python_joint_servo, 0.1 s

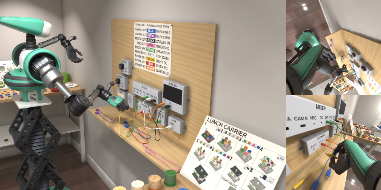R joints 30 41 -53 108 -14 -104 130, 503 -281 123, 56 -17 -81, 13 -95 29, 0, tips 19 36 107, 19 55 108, 7 45 62, -11 43 55, -22 42 50. L joints -21 83 44 120 117 -75 134, 406 253 408, 35 -91 -21, -10 -25 96, 20, tips 15 -29 124, 21 -64 125, 4 -65 125, -12 -65 122, -28 -67 109. Torso joints 390. Base. Camera -350 -1844 737, 51 82 -28, 85 -53 1
right.servo_j([0.525, 0.714, -0.926, 1.885, -0.245, -1.819, 2.266])
right.gripper.move(0.000)
right.move_thumb(0.019, 0.036, 0.107)
right.move_index(0.019, 0.055, 0.108)
right.move_middle(0.007, 0.045, 0.062)
right.move_ring(-0.011, 0.043, 0.055)
right.move_little(-0.022, 0.042, 0.050)
left.servo_j([-0.375, 1.456, 0.760, 2.095, 2.039, -1.308, 2.336])
left.gripper.move(0.020)
left.move_thumb(0.015, -0.029, 0.124)
left.move_index(0.021, -0.064, 0.125)
left.move_middle(0.004, -0.065, 0.125)
left.move_ring(-0.012, -0.065, 0.122)
left.move_little(-0.028, -0.067, 0.109)
torso.move(0.390)
base.move(0.000, 0.000, 0.000)

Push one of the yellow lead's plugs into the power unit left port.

right.servo_j([0.567, 0.615, -0.925, 1.758, -0.293, -1.940, 2.287])
right.move_thumb(0.021, 0.056, 0.094)
right.move_index(0.023, 0.035, 0.093)
right.move_ring(-0.010, 0.043, 0.056)
right.move_little(-0.022, 0.042, 0.051)
left.servo_j([-0.376, 1.456, 0.759, 2.094, 2.040, -1.309, 2.335])
